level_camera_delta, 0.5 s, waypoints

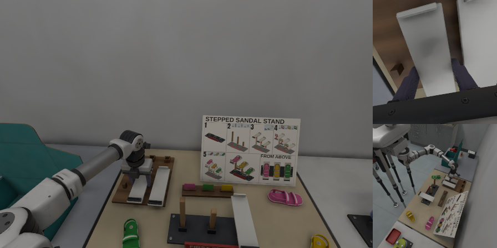R -189 615 481, 1 100 0, 100 -1 -9, 57. Base. Camera 671, 0 56 83, 100 0 0

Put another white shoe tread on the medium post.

R520396488500501500490 B500500500
